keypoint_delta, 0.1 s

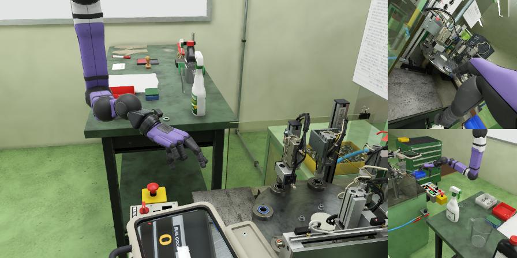R -15 504 767, 36 91 -22, 77 -42 -47, 93, tips 15 -10 122, 24 103 119, 7 105 123, -9 31 78, -18 32 70. Base. Camera 668, 0 46 89, 100 -1 0

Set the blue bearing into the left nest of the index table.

done
